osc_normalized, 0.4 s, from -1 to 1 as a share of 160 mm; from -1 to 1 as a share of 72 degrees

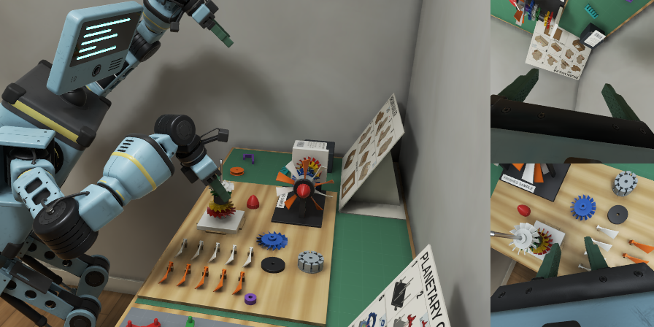R 560 -343 961, 50 17 -85, 31 -95 -1, 42. L 603 48 1267, 71 0 -71, 0 100 0, 110. Base. Camera 493 -1432 1503, 11 91 -39, 99 -11 2

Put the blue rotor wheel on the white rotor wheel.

[0.229, -0.093, -0.118, 0.000, 0.000, 0.000, 0.24, 0.000, 0.000, 0.000, 0.000, 0.000, 0.000, -1.00, 0.000, 0.000, 0.000]
